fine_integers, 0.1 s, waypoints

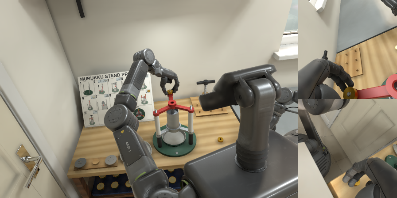R 262 -339 57, 0 1 -100, -18 98 1, 44, tips 15 17 124, 23 76 125, 6 76 125, -10 40 66, -21 39 59. L 585 -49 246, 0 1 -100, -1 100 1, 25, tips 16 -26 124, 24 -66 125, 6 -66 125, -10 -41 56, -22 -40 51. Base. Camera -173 287 794, 78 -23 -58, -36 -93 -11
26245,-33914,5708,2780,-31267,-96,4396,1501,1713,12402,2348,7633,12527,637,7585,12540,-961,4029,6605,-2119,3924,5943,58467,-4942,24567,-199,31385,103,2495,1634,-2648,12449,2382,-6648,12496,589,-6640,12508,-968,-4115,5650,-2152,-4044,5149,0,0,0

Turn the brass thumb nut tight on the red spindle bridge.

26207,-33807,5685,2785,-31267,-81,4409,1501,1673,12423,2352,7579,12530,635,7581,12535,-968,4104,6513,-2108,3891,5909,58448,-4907,24568,-6290,30771,53,2970,1590,-2531,12400,2377,-6875,12498,587,-6917,12506,-990,-4192,5605,-2073,-4015,5179,-13,-64,-3
